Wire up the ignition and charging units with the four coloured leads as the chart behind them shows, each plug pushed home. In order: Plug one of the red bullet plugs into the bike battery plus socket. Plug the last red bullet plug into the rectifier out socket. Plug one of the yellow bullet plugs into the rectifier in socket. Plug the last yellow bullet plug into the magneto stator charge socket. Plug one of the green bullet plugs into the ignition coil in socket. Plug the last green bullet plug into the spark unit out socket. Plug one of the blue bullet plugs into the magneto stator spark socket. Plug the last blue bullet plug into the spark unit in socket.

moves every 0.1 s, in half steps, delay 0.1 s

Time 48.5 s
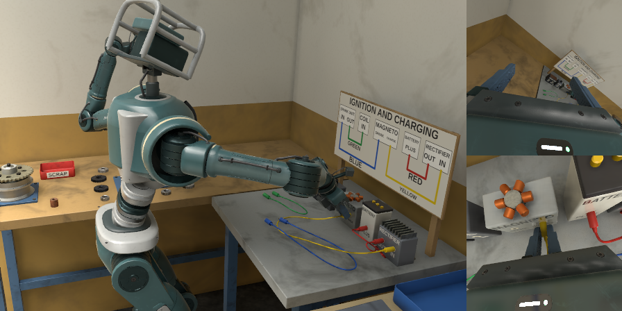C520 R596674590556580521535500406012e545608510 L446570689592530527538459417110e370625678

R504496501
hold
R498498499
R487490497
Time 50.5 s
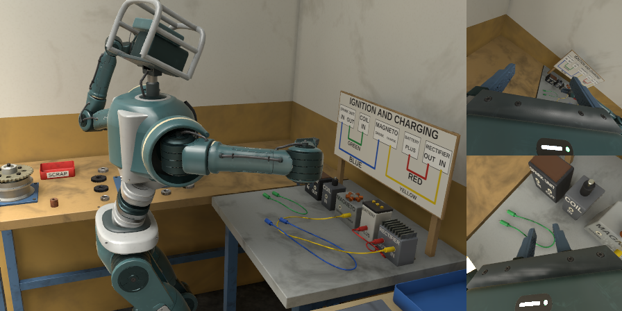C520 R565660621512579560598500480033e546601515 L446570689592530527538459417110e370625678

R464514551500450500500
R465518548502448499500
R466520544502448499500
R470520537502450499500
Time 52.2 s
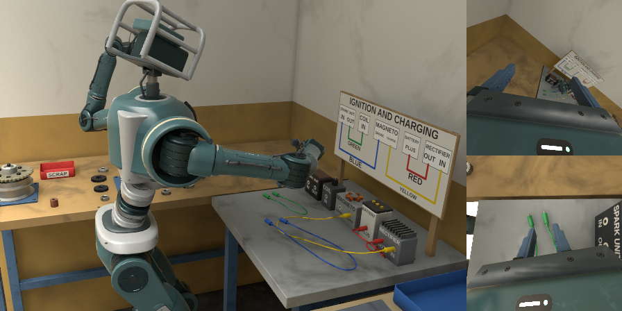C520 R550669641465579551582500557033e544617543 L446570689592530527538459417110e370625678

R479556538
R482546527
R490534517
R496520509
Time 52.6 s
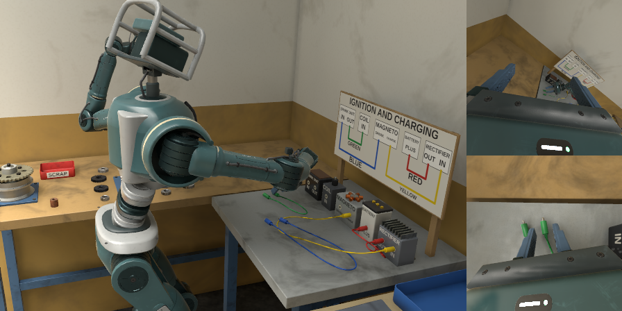C520 R545681648464579550581500559033e540623551 L446570689592530527538459417110e370625678

R497514505
hold
R498502501
hold
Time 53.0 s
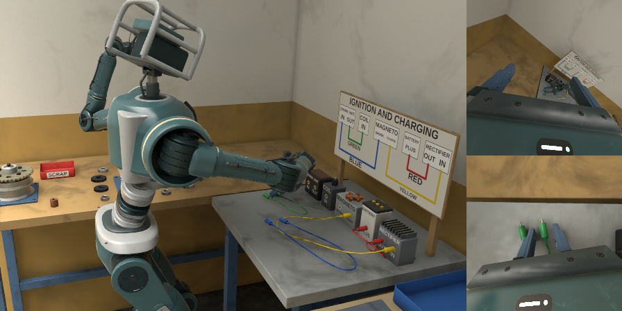C520 R545684650464579550581500558033e539625553 L446570689592530527538459417110e370625678

hold
R500502500500500500467
hold
hold
hold
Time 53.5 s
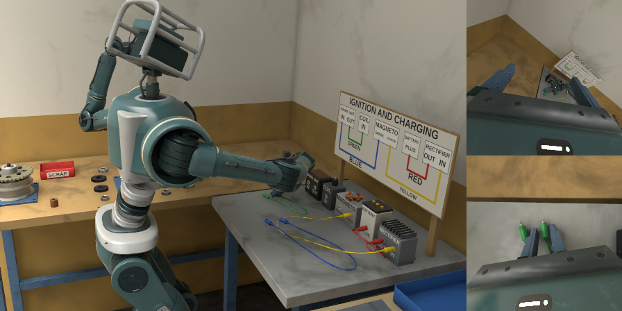C520 R544684649464579550581500559023e539625553 L446570688592530527538459417110e370625678

hold
hold
R502490499
R502470499
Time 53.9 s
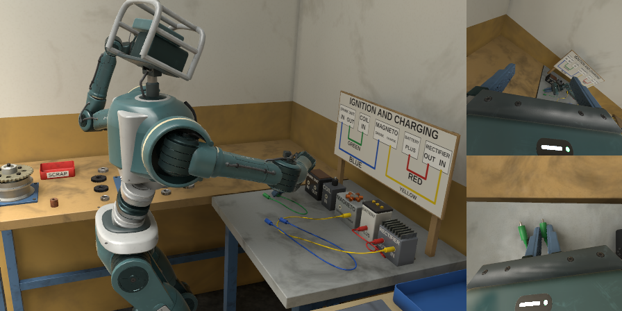C520 R544684650464579550581500559012e539625553 L446570689592530527538459417110e370625678

R504454499499508498500
R505456495500520500500
R510462491500532500500
R512466489500536500500
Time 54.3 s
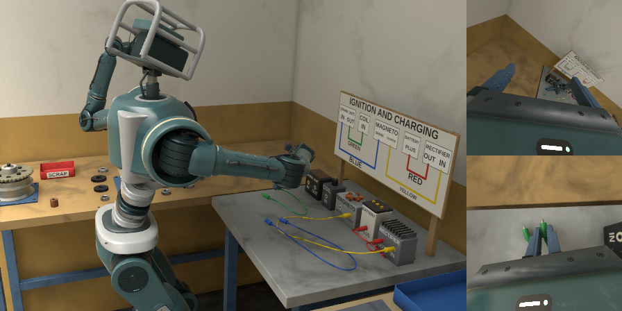C520 R546676649469579553586500550012e542620549 L446570689592530527538459417110e370625678

R511468487500538500500
R512472484501538502500e514458465
R515478480501538502500
R517482477498538501500
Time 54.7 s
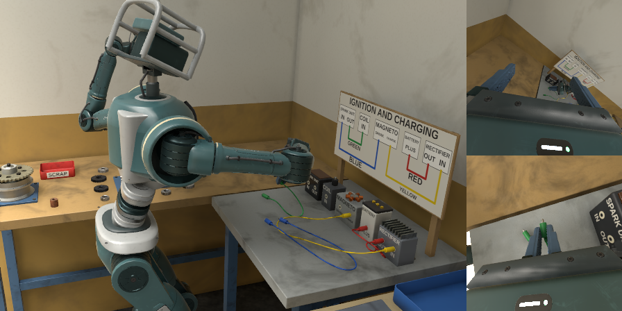C520 R548669646485579560597500525012e545613541 L446570689592530527538459417110e370625678

R515486478498538501500
R516488475500538500500
R518492473501538502500
R520496472501540502500
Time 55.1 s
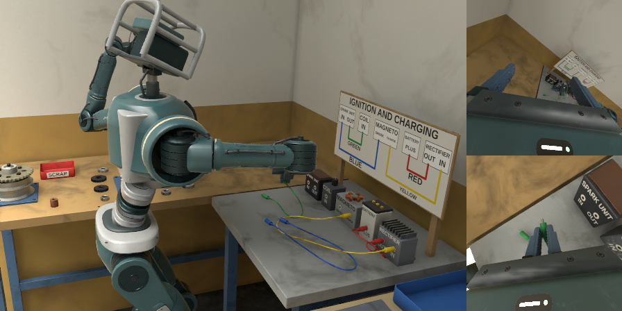C520 R552667641502579561600499498012e547604535 L446570689592530527538459417110e370625678

R520500472500540500500
R520502472500540500500
R522504472498540501500
R524508471498540501500
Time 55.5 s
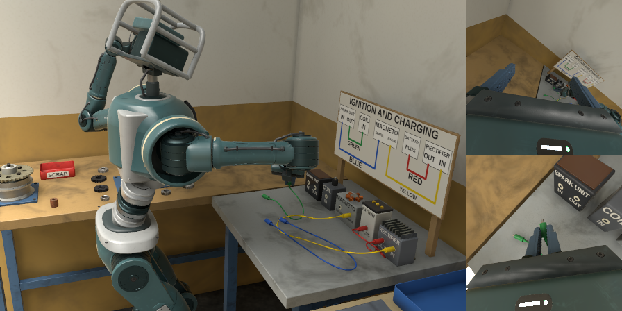C520 R556666635518579559596500470012e547600531 L446570689592530527538459417110e370625678

R524510471500538500500e500508494
R522510472502538501500e501510496
R522512474500540500500e501508498
R523514476500540500500
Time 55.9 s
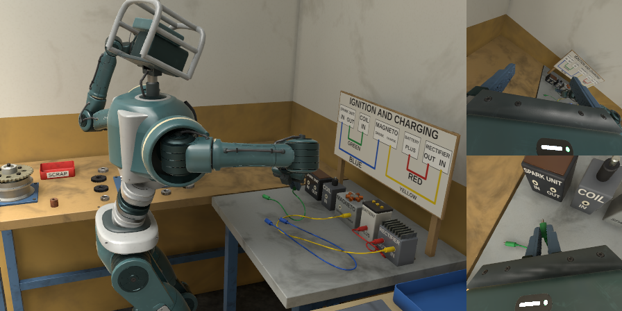C520 R561668629534579552584500445012e547601529 L446570689592530527538459417110e370625678

R523516478500538500500
R523514478500538500500
R524514479500538500500
R525512483500538500500
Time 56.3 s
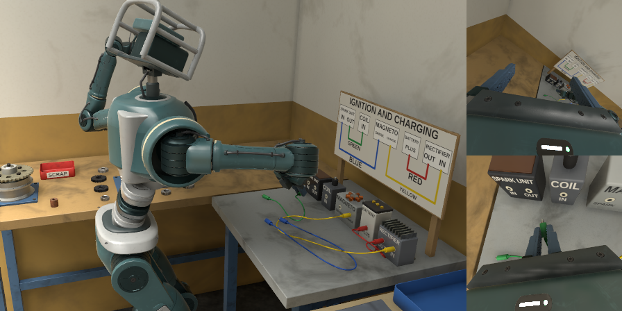C520 R566671625547579540565500424012e547605530 L446570689592530527538459417110e370625678

R526512487500538500500
R526510489500538500500
R523508494500532500500e497502528
R522506498500524500500e497498528
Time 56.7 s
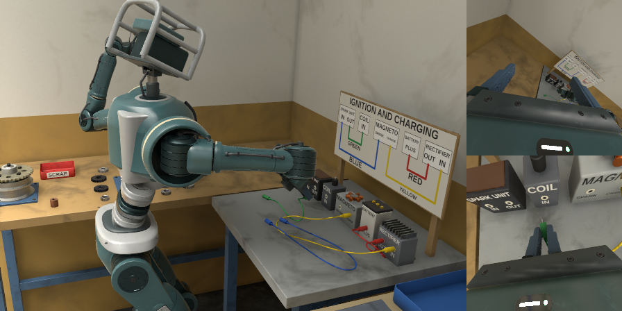C520 R571674622556579526542500409012e547608535 L446570689592530527538459417110e370625678

R519502503500514500500e498500515
R516502504
R511500503
hold
